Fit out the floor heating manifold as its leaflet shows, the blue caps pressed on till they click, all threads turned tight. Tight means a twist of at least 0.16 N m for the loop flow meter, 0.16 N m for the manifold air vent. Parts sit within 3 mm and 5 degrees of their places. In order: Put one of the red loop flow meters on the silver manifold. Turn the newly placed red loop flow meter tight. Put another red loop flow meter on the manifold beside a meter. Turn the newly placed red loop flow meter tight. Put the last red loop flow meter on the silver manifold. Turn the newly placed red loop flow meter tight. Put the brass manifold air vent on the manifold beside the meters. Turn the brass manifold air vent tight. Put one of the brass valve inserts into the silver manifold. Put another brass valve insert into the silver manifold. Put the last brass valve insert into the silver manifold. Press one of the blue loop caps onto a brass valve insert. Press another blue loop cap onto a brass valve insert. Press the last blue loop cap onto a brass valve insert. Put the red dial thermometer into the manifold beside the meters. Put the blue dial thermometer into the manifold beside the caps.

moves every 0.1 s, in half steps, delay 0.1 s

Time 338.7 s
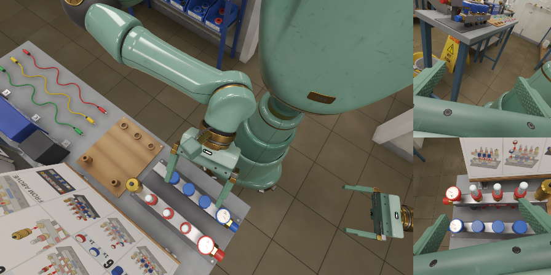C567 R501615267472573438409500541110e455562338 L611654262404521519518494598110e672598309

done
